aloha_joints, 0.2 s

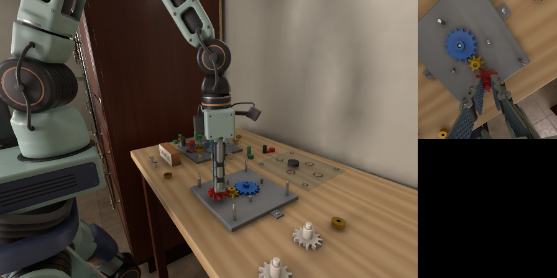R joints 28 22 -8 129 6 30 -14, 332 -211 66, 0 0 -100, -44 -90 0, 16. Torso joints 395. Base. Camera 61 -583 332, 52 79 -32, 82 -56 -4
[0.485, 0.376, -0.139, 2.245, 0.103, 0.525, -0.247, 0.12, 0.395, 0.000, 0.000, 0.000]

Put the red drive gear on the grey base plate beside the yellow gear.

[0.488, 0.386, -0.137, 2.247, 0.106, 0.513, -0.250, 0.06, 0.395, 0.000, 0.000, 0.000]
